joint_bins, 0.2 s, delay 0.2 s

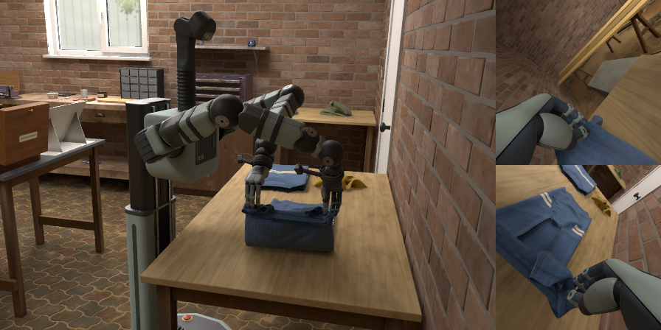R joints 120 10 28 62 5 -60 -90, 591 -106 974, 1 -17 -99, -3 98 -17, 0, tips 17 37 103, 19 50 106, 4 48 105, -10 42 102. L joints 115 13 70 116 24 4 -64, 365 -138 972, 2 -18 -98, -16 97 -18, 0, tips 13 -38 102, 17 -50 105, 3 -49 105, -11 -44 102. Torso joints 706. Base. Camera 886 -1315 1438, -40 88 -26, 91 42 2

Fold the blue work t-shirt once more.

130 126 129 129 128 128 129 0 128 128 128 128 128 128 128 128 128 128 128 128 128 136 130 133 129 126 124 0 128 128 128 128 128 128 128 128 128 128 128 128 128 128 128 128
